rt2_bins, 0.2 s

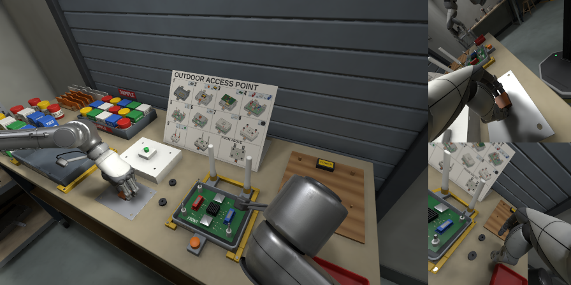R 544 -320 124, 0 0 -100, 99 -14 0, 26, tips 14 22 134, 16 80 136, 7 47 80, -11 43 71. L 559 171 18, -1 0 -100, 16 99 0, 33, tips 14 -22 134, 26 -71 135, 7 -71 135, -11 -47 60. Base. Camera 262 -271 573, 71 28 -64, 32 -95 -6

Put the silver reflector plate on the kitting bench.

0 128 128 128 128 128 128 192 128 128 128 128 128 128 128 128 128 128 128 128 127 128 136 128 128 128 138 127 132 128 128 121 128 128 120 128 128 128 131 128 128 128
